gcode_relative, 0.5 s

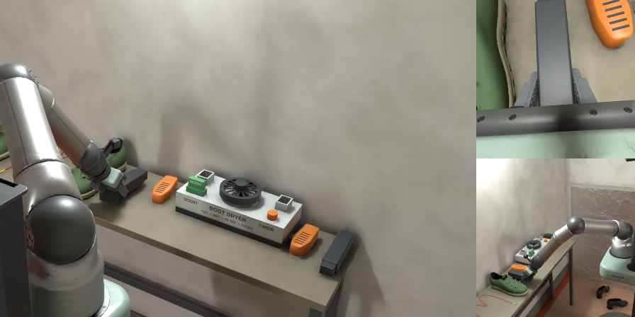R 629 305 41, 62 -2 -78, -3 -100 0, 43. Base. Camera -631 -595 975, 82 34 -46, 43 -90 10

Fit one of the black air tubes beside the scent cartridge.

G91 G1 X-2.1 Y-25.9 Z99.5 A0.9 B17.9 C-18.4 S33.2
